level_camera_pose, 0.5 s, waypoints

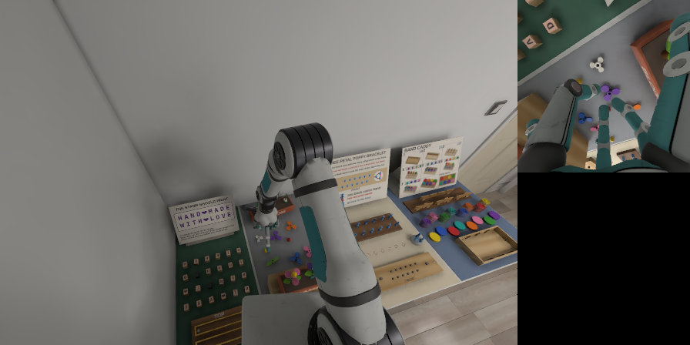R 33 895 502, 0 100 0, 92 0 39, 26, tips 0 -21 147, 112 -36 129, 12 17 146, -12 17 147, -113 -37 129. Base. Camera 1009, 0 72 69, 100 0 0
R508724375500600500592500539026t500500500i500500500m500500500r500500500l500500500 B500500500

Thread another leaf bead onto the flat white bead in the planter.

R512731361500600500599500483027
